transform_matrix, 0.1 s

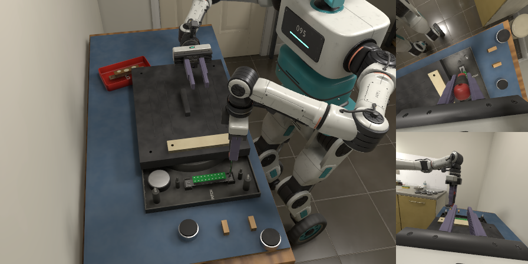R 489 -30 225, 27 96 -6, 96 -27 0, 32. L 495 214 162, 1 0 -100, 51 86 0, 32. Base. Camera 901 808 1020, -30 -61 -74, -90 43 1
right matrix: 0.017 0.963 0.269 0.489 0.055 -0.269 0.961 -0.030 0.998 -0.002 -0.058 0.225; gripper: 0.032
left matrix: -0.862 0.506 0.008 0.495 0.506 0.862 -0.003 0.214 -0.008 0.001 -1.000 0.162; gripper: 0.032
base: 0.000 0.000 0.000

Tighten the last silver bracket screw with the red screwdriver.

right matrix: 0.017 0.963 0.269 0.489 0.055 -0.269 0.961 -0.030 0.998 -0.002 -0.058 0.226
left matrix: -0.919 0.394 -0.001 0.495 0.394 0.919 0.001 0.214 0.001 0.001 -1.000 0.167; gripper: 0.018
